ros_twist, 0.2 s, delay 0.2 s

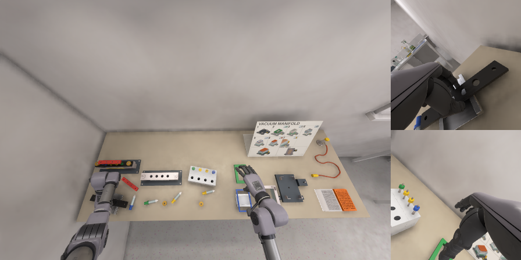R 325 -255 208, 33 9 -94, 91 25 34, 96, tips 15 -12 123, 26 105 124, 5 106 125, -16 106 122, -40 102 103. L 215 551 28, -4 0 -100, 98 -19 -4, 30, tips 15 -24 124, 22 -69 125, 5 -69 125, -12 -43 55, -28 -40 51. Base. Head 0 62. Camera 224 0 968, 47 0 -88, 0 -100 0

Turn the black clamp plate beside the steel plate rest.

right_twist: {linear: {x: 0.000, y: 0.000, z: 0.000}, angular: {x: 0.00, y: 0.00, z: 0.00}}
right_gripper: {position: 0.096}
right_thumb: {thumb_x: 0.000, thumb_y: 0.000, thumb_z: 0.000}
right_index: {index_x: 0.000, index_y: 0.000, index_z: 0.000}
right_middle: {middle_x: 0.000, middle_y: 0.000, middle_z: 0.000}
right_ring: {ring_x: 0.000, ring_y: 0.000, ring_z: 0.000}
right_little: {little_x: 0.000, little_y: 0.000, little_z: 0.000}
left_twist: {linear: {x: 0.000, y: 0.000, z: 0.000}, angular: {x: 0.00, y: 0.00, z: 0.00}}
left_gripper: {position: 0.031}
left_thumb: {thumb_x: -0.005, thumb_y: 0.081, thumb_z: 0.015}
left_index: {index_x: 0.005, index_y: -0.041, index_z: 0.006}
left_middle: {middle_x: 0.000, middle_y: -0.041, middle_z: 0.011}
left_ring: {ring_x: 0.000, ring_y: 0.000, ring_z: 0.000}
left_little: {little_x: 0.000, little_y: 0.000, little_z: 0.000}
cmd_vel: {linear: {x: 0.000, y: 0.000}, angular: {z: 0.00}}
head: {pan: 0.00, tilt: 0.00}
